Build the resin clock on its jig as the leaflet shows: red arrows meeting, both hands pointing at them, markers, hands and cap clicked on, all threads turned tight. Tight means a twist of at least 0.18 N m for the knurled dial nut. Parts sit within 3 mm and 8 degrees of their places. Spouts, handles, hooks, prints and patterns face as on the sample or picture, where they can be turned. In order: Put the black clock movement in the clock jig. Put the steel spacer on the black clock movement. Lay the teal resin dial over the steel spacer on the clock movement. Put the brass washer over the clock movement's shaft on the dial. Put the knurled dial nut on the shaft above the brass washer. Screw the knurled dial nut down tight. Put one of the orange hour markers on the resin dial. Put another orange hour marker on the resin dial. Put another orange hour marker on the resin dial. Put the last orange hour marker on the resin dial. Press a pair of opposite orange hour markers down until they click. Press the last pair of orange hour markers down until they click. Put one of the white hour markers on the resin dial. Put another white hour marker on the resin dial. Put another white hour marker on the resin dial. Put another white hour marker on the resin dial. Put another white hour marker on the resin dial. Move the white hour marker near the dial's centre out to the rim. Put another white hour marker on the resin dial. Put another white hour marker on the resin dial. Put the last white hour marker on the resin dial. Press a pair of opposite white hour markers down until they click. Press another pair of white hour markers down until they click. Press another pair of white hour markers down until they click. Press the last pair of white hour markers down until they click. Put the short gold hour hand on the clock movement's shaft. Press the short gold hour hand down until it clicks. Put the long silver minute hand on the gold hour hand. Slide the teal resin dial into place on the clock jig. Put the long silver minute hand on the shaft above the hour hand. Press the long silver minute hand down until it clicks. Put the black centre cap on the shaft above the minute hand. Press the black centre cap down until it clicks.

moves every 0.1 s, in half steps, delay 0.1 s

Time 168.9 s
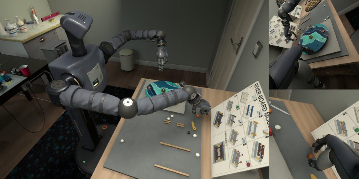C540 R584676400499600500598501519022t515528625i524565626m506565625r490541566l479539559e483624369 L539653503500600501498499600096t515512623i524394624m507394626r490460566l479461560e475617570

R493516502t500505500i500496500m500496500
Rt500501500i500499500m500500501
Rt500507498i499495499m500497499r500500499
Rt501514495i499492497m500494497r500500497l500500497
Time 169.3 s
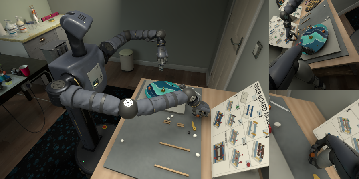C540 R584678400500600500598500519015t515532625i524561626m506562625r490541566l479539559e483625369 L539653504500600501498499600096t515512623i524394624m507394626r490460566l479461560e475617570

Rt501517494i498490497m500492497
R492500499r500500497l501500497
R489486503t501513496r499500497l501501498
R486470510i499491497m499493497l501501498
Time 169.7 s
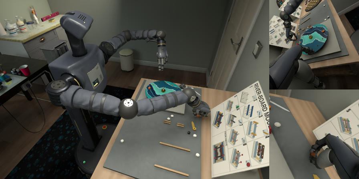C540 R584678401499600500598501519008t515537623i523559625m506561625r491540562l479539556e483625369 L539653504500600501498499600096t515512623i524394624m507394626r490460566l479461560e475617570

R477456532i499492497r500500497l500500498e502476501
R465454558l500500498e502474501
R455462576t501511496i499493497r500501497l500500498e503476505
R449472587i499494498m500495498l500501498
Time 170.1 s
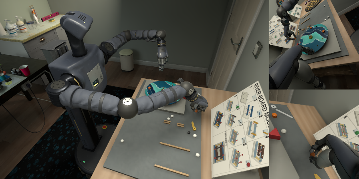C540 R579670409500600500598500519008t515536623i524558625m505560624r490540559l479540553e483619366 L539653503500600501498499600096t515512623i524394624m507394626r490460566l479461560e475617570

R447480588r500501498
R448482588r500501498l500501499
R448484588
R451484581
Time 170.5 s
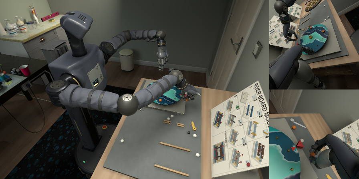C540 R569665428500600500598500519008t515537623i524558625m505560625r490542557l478541552e484616369 L539653503500600501498499600096t515512623i524394624m507394626r490460566l479461560e475617570

R461488563
R474492542
R485496520
hold
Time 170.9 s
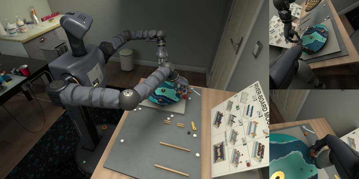C540 R562663439500600500598500519008t515537623i524558625m505560625r490542556l478541551e484615373 L539653504500600501498499600096t515512623i524394624m507394626r490460566l479461560e475617570

R496502499
hold
hold
hold
R497508501e501502504
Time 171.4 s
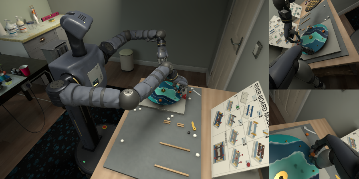C540 R562663440500600500598501519008t515537623i524558625m505560625r490542556l478541551e484615373 L539653503500600501498499600096t515512623i524394624m507394626r490460566l479461560e475617570

R496514501
R496516501
R496516499
R498516499
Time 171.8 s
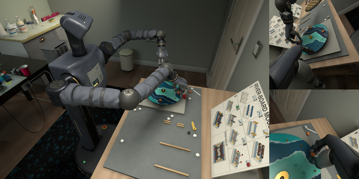C540 R562666440499600500598501519008t515537623i524558625m505560625r490542556l478541551e484615373 L539653503500600501498499600096t515512623i524394624m507394626r490460566l479461560e475617570

R498514499
R496508501
hold
hold
